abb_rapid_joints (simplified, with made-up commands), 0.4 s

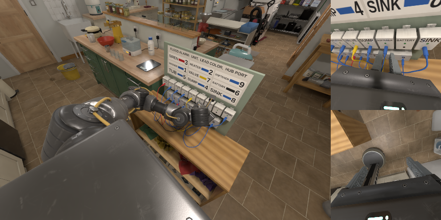R joints -20 134 30 127 -64 33 155, 392 -383 442, 0 0 -100, 0 -100 0, 110. L joints 50 41 -79 116 26 -90 -138, 601 268 226, 79 26 -56, 7 -94 -34, 19. Torso joints 870. Base. Head 48 47. Camera 104 59 745, 46 51 -73, 74 -67 0
T_ROB_R: MoveAbsJ [-20.3,134.4,30.1,127.3,-63.9,32.9,155.0], v10, fine, tool0;
T_ROB_R: g_MoveTo 110.0;
T_ROB_L: MoveAbsJ [49.6,41.5,-79.3,116.5,26.1,-90.0,-138.2], v10, fine, tool0;
T_ROB_L: g_MoveTo 19.1;
Set_torso [869.6];
Set_base [0.0,0.0,0.0];
Set_head [48.0,47.0];

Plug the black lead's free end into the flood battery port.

T_ROB_R: MoveAbsJ [-20.3,134.6,30.3,127.4,-63.8,33.1,155.3], v10, fine, tool0;
T_ROB_L: MoveAbsJ [62.1,50.0,-96.6,130.5,12.3,-99.4,-107.8], v200, fine, tool0;
T_ROB_L: g_MoveTo 7.1;
Set_base [-0.1,0.0,0.0];
Set_head [47.8,47.0];
